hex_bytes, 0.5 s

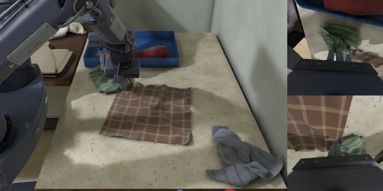R -70 595 870, 0 96 29, -100 0 0, 0. L -141 552 938, -2 95 -30, 99 5 11, 6. Base. Camera 611, 0 59 81, 100 0 0

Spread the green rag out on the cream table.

800800800800800800F518798AD6F58E97A07EDF4C800800800
